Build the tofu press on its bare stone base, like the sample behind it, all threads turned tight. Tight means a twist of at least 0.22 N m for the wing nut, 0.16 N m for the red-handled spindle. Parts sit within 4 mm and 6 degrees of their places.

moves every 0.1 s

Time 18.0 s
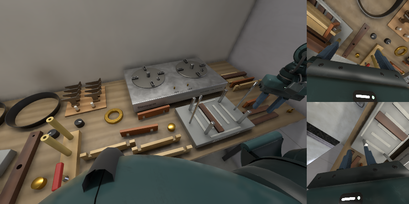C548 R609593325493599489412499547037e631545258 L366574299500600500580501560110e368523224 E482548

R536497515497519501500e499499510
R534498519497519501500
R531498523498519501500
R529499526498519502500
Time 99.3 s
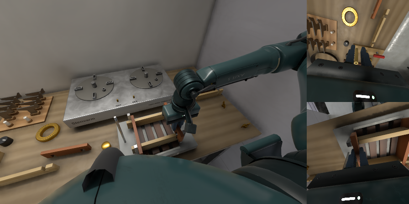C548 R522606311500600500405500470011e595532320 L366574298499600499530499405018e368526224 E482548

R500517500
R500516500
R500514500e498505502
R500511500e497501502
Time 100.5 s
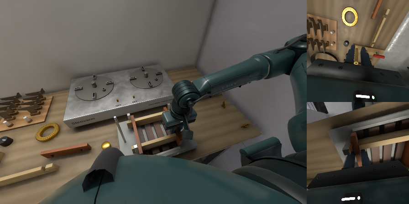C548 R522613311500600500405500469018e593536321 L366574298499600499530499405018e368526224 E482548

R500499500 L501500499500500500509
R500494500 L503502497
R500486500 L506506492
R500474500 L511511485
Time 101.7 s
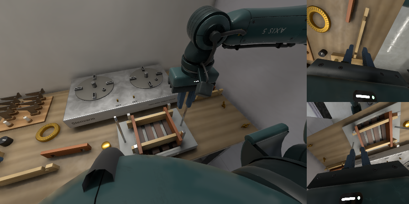C548 R525573314499600500401499487018e600519313 L384603274500600499529500404027e369539201 E482548

R517484520500519499500 L504537495
R520490522500519499500 L501526499
R521496524500519500500 L500516500
R521500525500519500500 L500508500
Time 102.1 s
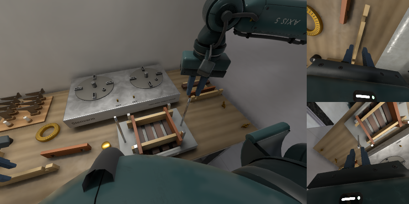C548 R534569324499600500401499515018e607521308 L385613273500600499529499404027e369539202 E482548

R521502525500518500500 L500503500
R521503524501518500500
R522503524500519499500e510504491
R522503524500519499500e507503493 L500500500
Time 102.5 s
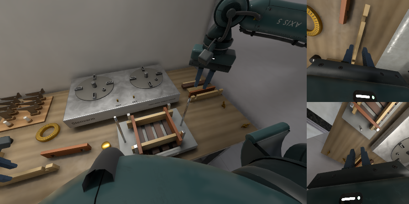C548 R543570334500600499409500542018e611524304 L385613273500600500529500404027e369540202 E482548

R521502525500519500500e506504494
R521503524501518500500e505505495
R521503524501518500500e504504496
R521503524500519499500e502502498
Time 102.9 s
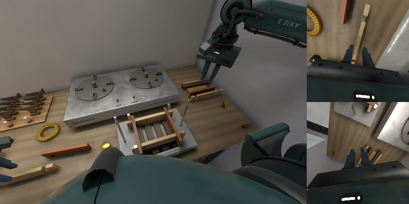C548 R552571345500600500424500565018e614526302 L385613273500600499529500404027e369539202 E482548

R521502524500519500500
R521502525500518500500
R522502525500518500500
R521503524501519499500
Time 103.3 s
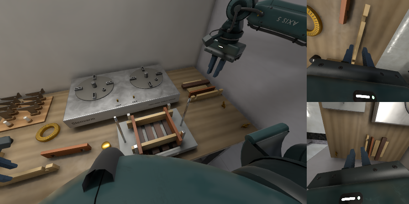C548 R561572355499600500445500583018e614527302 L385613273500600499529499404027e369539202 E482548

R520503523501518499500
R519502522500516500500
R517501519500514500500
R512501513500511500500
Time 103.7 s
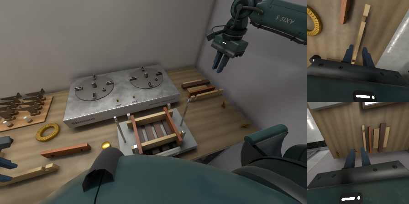C548 R569573364500600500465500594018e613527303 L385613273500600499529499404027e369539202 E482548

R507501508501507500500
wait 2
R500500500
hold
L500501500
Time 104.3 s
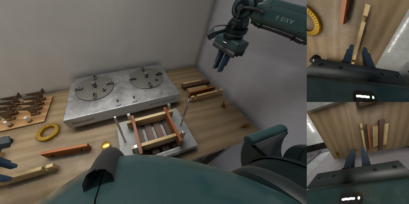C548 R570573365500600500469499595018e613527303 L385613273500600499529499404027e369539202 E482548

L500505500
L500511500499501500500
L500520500
L500526501
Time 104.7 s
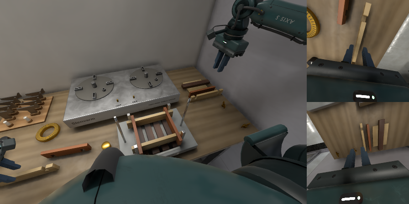C548 R570573365500600500469499595018e613527303 L385618273500600499528499404027e368540204 E482548

L500523500
L500515500
L500507500
hold
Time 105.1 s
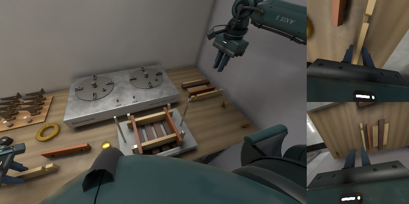C548 R570573365500600500469499595018e613527303 L385625273500600499528499404027e368540207 E482548

hold
L500500500500500500473
hold
hold
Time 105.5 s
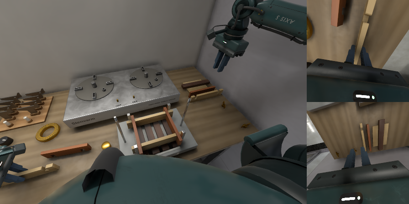C548 R570573365500600500469499595018e613527303 L385625273500600499528499404013e368540207 E482548

hold
hold
hold
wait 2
L500494500
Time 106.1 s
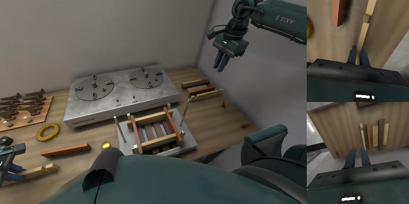C548 R570573365500600500469499595018e613527303 L385625273500600498528499404011e368540207 E482548

L500486500
L501473500
L502462501
L509454504
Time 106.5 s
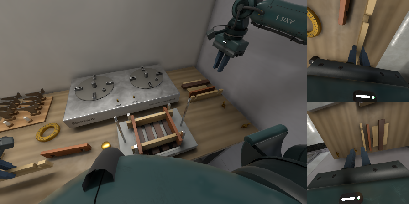C548 R570573365500600500469499595018e613527303 L386612274500600499528499404011e368540203 E482548

L518452509
L530459514
L540469519500499499500
L546479522e497482541
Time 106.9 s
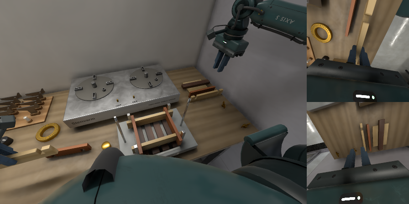C548 R570573365500600500469499595018e613527303 L400596280500600499529499404011e367536211 E482548

L549486523
L550488523
L550489523500500500500
L550489523
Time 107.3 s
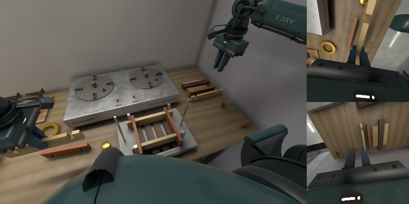C548 R570573365500600500469499595018e613527303 L420591290499600498529499404011e369528233 E482548

L550488523e518483554
L550488523e522483552
L550488523e526485550
L550489523e531486548
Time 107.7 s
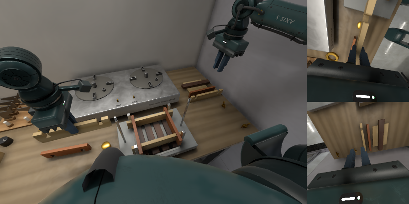C548 R570573365500600501469499595018e613527303 L442586299499600498529499404011e378521256 E482548

L550489523e535487545
L550488523e537489541
L549488523e539491537
L549488523e542492534
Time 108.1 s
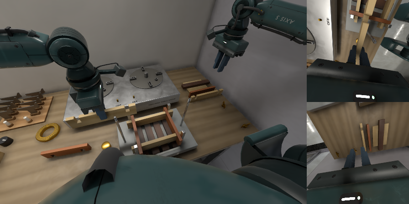C548 R570573365500600500469499595018e613527303 L463581309499600498529499404011e395516274 E482548

L549488523501499500500e544493530
L550488523e545495527
L549489522e547497524
L548496522e547500521
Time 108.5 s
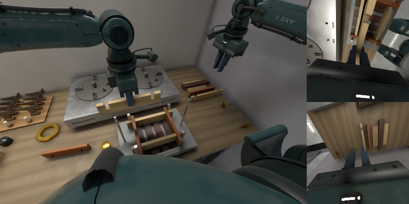C548 R570573365500600501469499595018e613527303 L484577319499600499530499405011e414514286 E482548

L545506521e545506518
L535523517e536515515
L523538511e523521511
L511545506e512523508
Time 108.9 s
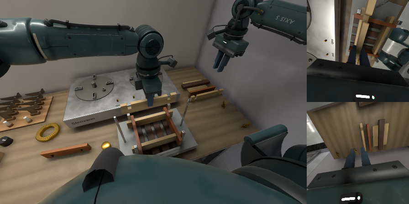C548 R570573365500600500469499595018e613527303 L498588325499600499530499405011e430520293 E482548

L503542502e506521506
L500531500e500516503
L499520500e500511502
L500510500e501505501
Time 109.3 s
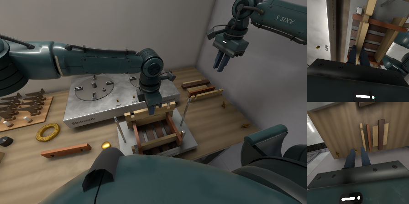C548 R570573365500600500469499595018e613527303 L498600325499600499530500405011e432527295 E482548

L500504500e500501500
hold
L499500500
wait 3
L499500501
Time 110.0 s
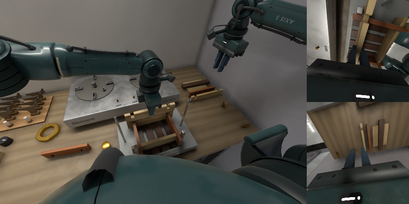C548 R570573365500600500469499595018e613527303 L498600325499600499530500405011e432527295 E482548

L498501502
L499503502
L500504501
L500505500
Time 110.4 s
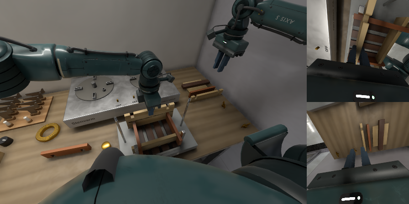C548 R570573365500600500469499595018e613527303 L497601325499600499530500405011e432528295 E482548

L500504500
L500502500
L500501500
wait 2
L500501500500500500510
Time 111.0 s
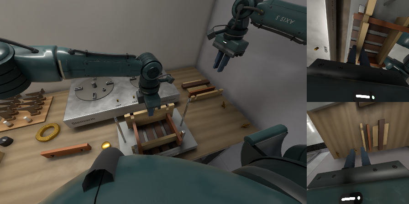C548 R570573365500600500469499595018e613527303 L497602326499600499530500405011e432528295 E482548

L500501500500500500507
hold
hold
R501502502500500500509 L500497500
R503505505 L500491500
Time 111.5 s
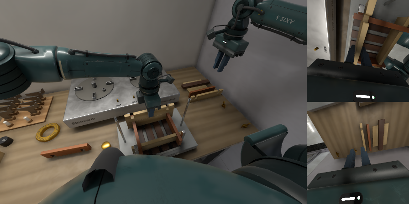C548 R570574365500600500469499595021e613527303 L497602325499600499530500405018e432528295 E482548

R507512509 L500481500
R512520513 L499469500
R514531516 L493460499499496500500e490477493
R514539516 L483456496499491500500e483473490
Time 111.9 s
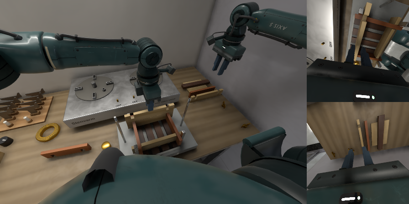C548 R574582371499600500469500595027e612529305 L496590325499600499532499405018e430522293 E482548

R512546514 L470462493500488500500e472477487
R509548510500501500500 L458474491500488500500e461483483
R505546505 L450485490500487500500e456489480
R501541502 L447493489499487500500e455494477
